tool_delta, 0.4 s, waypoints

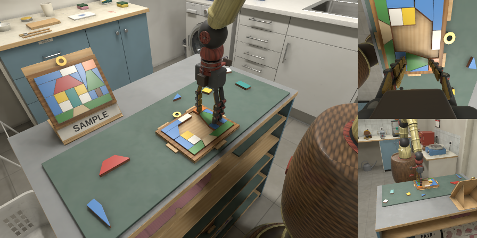R 86 497 643, 0 100 0, -69 0 72, 72. Camera 545, -2 63 77, 100 4 0

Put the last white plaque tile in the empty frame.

R498501488500500500472
